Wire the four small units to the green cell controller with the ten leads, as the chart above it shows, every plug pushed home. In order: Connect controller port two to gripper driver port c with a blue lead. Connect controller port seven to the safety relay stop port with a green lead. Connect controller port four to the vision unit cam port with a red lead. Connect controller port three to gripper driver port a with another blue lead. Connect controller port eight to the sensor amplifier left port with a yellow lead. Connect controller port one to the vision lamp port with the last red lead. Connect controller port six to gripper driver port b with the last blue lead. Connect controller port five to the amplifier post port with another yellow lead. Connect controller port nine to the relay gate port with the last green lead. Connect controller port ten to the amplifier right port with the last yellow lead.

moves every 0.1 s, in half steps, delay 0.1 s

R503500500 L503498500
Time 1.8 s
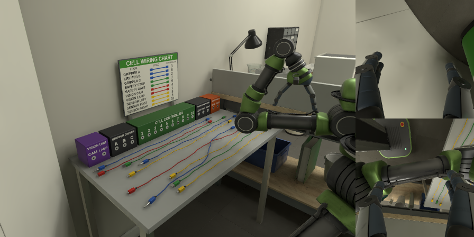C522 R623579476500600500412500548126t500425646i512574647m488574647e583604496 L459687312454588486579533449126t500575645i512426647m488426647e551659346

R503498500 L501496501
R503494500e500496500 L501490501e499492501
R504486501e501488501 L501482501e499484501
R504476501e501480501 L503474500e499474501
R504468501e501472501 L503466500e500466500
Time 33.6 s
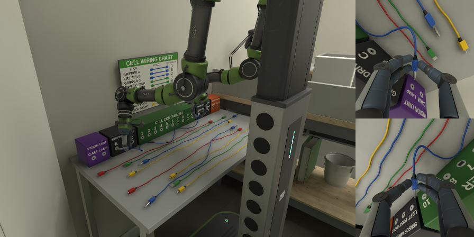C522 R531630576488599505401488494008t500486644i512512646m488512646e592551530 L443630485496600509498509400008t500513645i512488646m488488646e516551452

R449498444499450501500 L552496547501548501500
R450498445499450501500 L552498547503548500500
R450496445500450500500 L552498547503548500500
R450496445500452500500 L550496547501548499500
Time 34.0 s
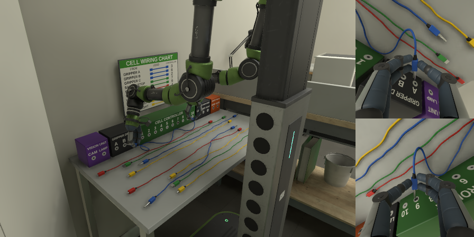C522 R522630567487599501406489467008t500486644i512512646m488512646e590550530 L451630492498600509472509404008t500513645i512488646m488488646e521551449

R449496444500452500500 L550496547501548499500
R449496444500452500500 L550496547501548499500
R449496446500452500500 L550498547503548500500
R453496448500454500500 L548498542503546500500
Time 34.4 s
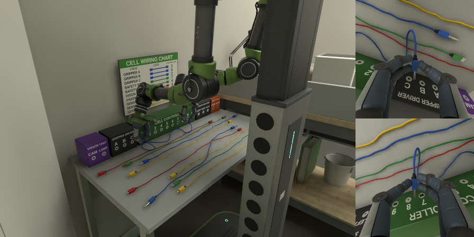C522 R514630559488599498418489444008t500486644i512512646m488512646e587550529 L459630500501600510448509415008t500513645i512488646m488488646e524551447

R459496456500460500500 L543498537503538500500
R470498465500470500500 L533496527501530499500
R482498479500480500500 L521498518501518499500
L511498508
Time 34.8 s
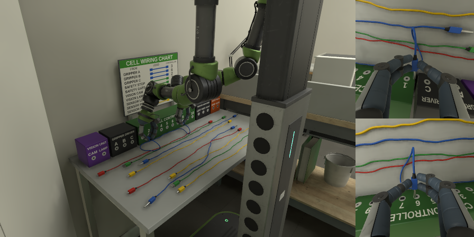C522 R507629551489599496433490426008t500486644i512512646m488512646e583549528 L466629506503599510430510429008t500513645i512488646m488488646e525551445

hold
hold
hold
B500501500
B500507500
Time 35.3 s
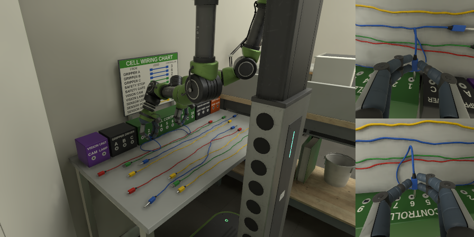C522 R506629550490599495437490423008t500486644i512512646m488512646e583549527 L467629507505599510428510432008t500513645i512488646m488488646e525551445

B500519501
B500533502
B500546502
B500554502
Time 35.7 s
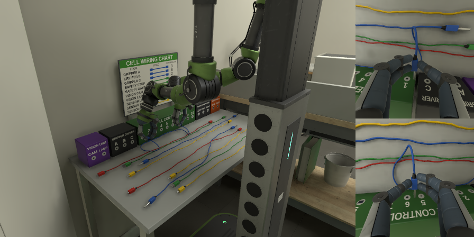C522 R502629546489599495437489423008t500486644i512512646m488512646e578549523 L463629503504599510428510431008t500513645i512488646m488488646e521551440

B500558503
B500557503
B500552502
B500543502
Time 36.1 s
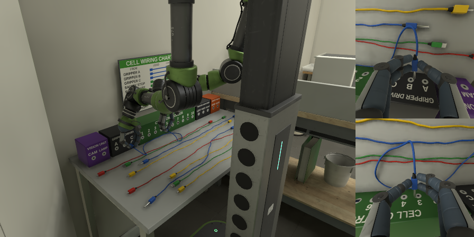C522 R483629528490599495437490423008t500486644i512512646m488512646e561549507 L445630485505599511429511431008t500513645i512488646m488488646e505551423

B500532502
B500518501
hold
hold
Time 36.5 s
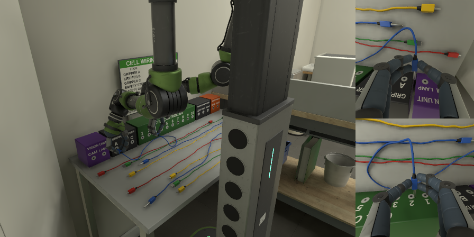C522 R473629518490599495438490422008t500486644i512512646m488512646e552549497 L435629474505599511429511431008t500513645i512488646m488488646e495551413

hold
hold
hold
hold
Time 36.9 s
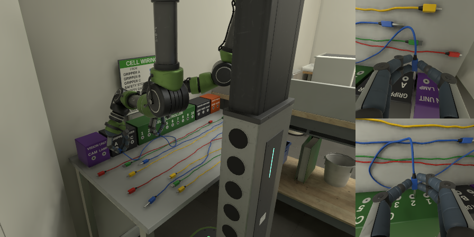C522 R474629519489599495438489423008t500486644i512512646m488512646e552549497 L436629476504599510429510431008t500513645i512488646m488488646e495551413

hold
hold
hold
hold
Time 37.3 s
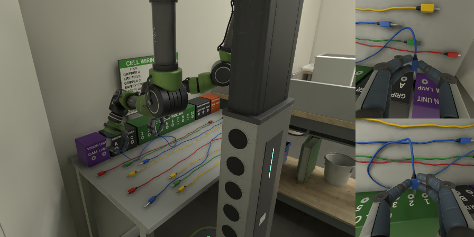C522 R473629518490599495438490422008t500486644i512512646m488512646e551549497 L435629475505599511429511431008t500513645i512488646m488488646e495551413

R501508504
R501518507500502500500
R498526510
R498528513
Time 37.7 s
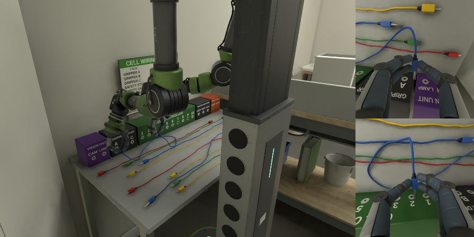C522 R474630519490599495438490423008t500486644i512512646m488512646e551549497 L436629475504599510429510431008t500513645i512488646m488488646e495551413

R500530514500502500500
R501528513
R500520508
R501510504
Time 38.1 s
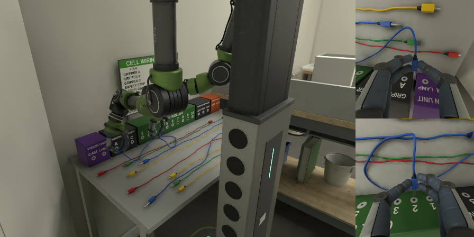C522 R473635521490599495437490423008t500486644i512512646m488512646e548548498 L436629475504599510429510431008t500513645i512488646m488488646e495551413

hold
hold
hold
R496500504501502501500
R491502508501504501500
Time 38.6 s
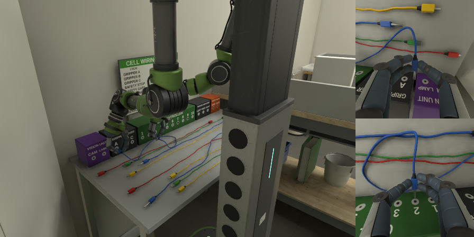C522 R473637521490599495437490423008t500486644i512512646m488512646e548548498 L436629475504599510429510431008t500513645i512488646m488488646e495551413

R487502513
R486502514500504500500
R484500515
R483498517
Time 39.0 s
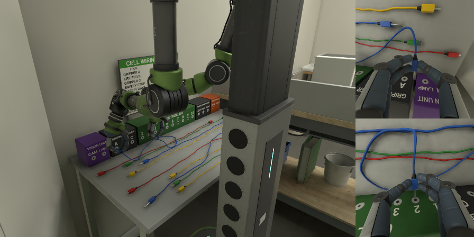C522 R471637523489599496435490425008t500486644i512512646m488512646e545548498 L436629475504599510429510431008t500513645i512488646m488488646e495551413

R481498518
R476496524t500508497i500494498m500493497
R474498525t500514494i500489496m500489495
R474500525t500518491i500485494m500485493
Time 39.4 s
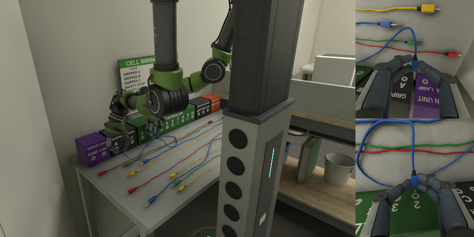C522 R469637526489599496435490425008t500486644i512512646m488512646e541546500 L436629475504599511429510431008t500513645i512488646m488488646e495551413

R476500524t500518491
R477498522i500484493
R481496515t500517492i500482492m500489496
hold
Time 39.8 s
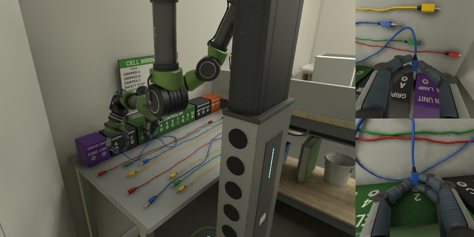C522 R465637529490599495435490425005t500489643i512513647m488508645e536544502 L436629475504599510429510431008t500513645i512488646m488488646e495551413

Ri500481491
hold
hold
R496498504t500509497i500490496m500494498
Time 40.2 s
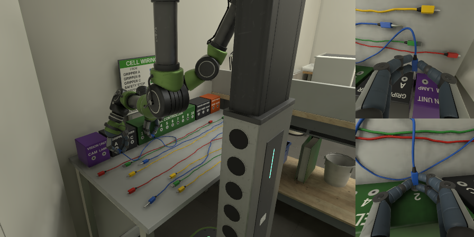C522 R465637529490599495435490425005t500489643i512513647m488509645e535544502 L436629474504599511429510431008t500513645i512488646m488488646e495551413

R503498500500500500500t500499500i500499500m500499500
R504498499t500498500i500501500m500501500
Rt500497500i500502500m500503500
hold
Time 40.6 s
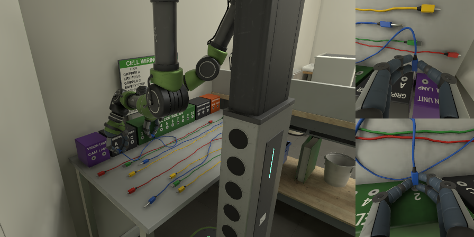C522 R465637529490599496435490425008t500487643i512515648m488509645e536544502 L436629475504599511429510431008t500513645i512488646m488488646e495551413

hold
Rt500501500i500500499
R503498497t500502500m500502500
R507498493500498500500
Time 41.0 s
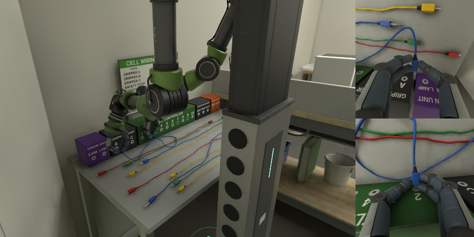C522 R465637530490599495435490425011t500485643i512516647m488511645e536544502 L436629475504599510429510431008t500513645i512488646m488488646e495551413

R511500486500496503500
R516500482500494503500m500502501
R519502479500492503500
R516500485t500501499
